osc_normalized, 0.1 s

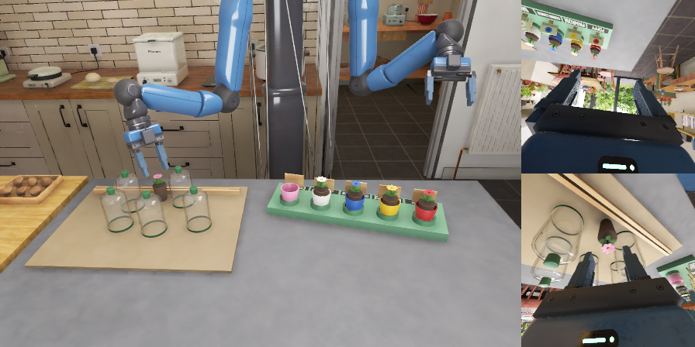R 290 -538 1006, 31 14 -94, -42 91 0, 51. L 462 283 1161, 64 -37 -67, 50 87 0, 94. Base. Camera 1232 -470 1487, -84 22 -50, 27 96 -4

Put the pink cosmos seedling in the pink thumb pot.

[-0.002, 0.004, -0.045, 0.000, 0.000, -0.007, -0.09, 0.000, 0.000, 0.000, 0.000, 0.000, 0.000, -1.00, 0.000, 0.000, 0.000]
